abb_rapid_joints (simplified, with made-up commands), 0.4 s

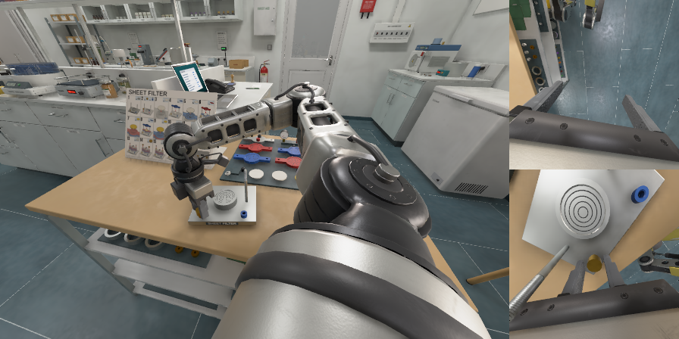R joints 102 70 -108 122 -90 82 159, 362 -284 846, 0 0 -100, -95 30 0, 35. L joints 136 40 -99 82 123 -115 47, 406 224 1171, 0 0 -100, 0 100 0, 110. Torso joints 323. Base. Head -62 36. Camera 81 -77 1212, 38 -71 -59, -88 -47 0
T_ROB_R: MoveAbsJ [101.9,69.9,-108.2,122.0,-90.0,81.9,158.9], v10, fine, tool0;
T_ROB_R: g_MoveTo 34.7;
T_ROB_L: MoveAbsJ [135.9,40.2,-98.6,82.0,123.2,-115.2,46.9], v10, fine, tool0;
T_ROB_L: g_MoveTo 110.0;
Set_torso [323.0];
Set_base [0.0,0.0,0.0];
Set_head [-62.0,36.1];

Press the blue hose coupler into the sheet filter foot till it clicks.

T_ROB_R: MoveAbsJ [108.7,68.5,-102.8,121.6,-83.3,93.6,154.7], v200, fine, tool0;
Set_base [-0.2,0.0,0.0];
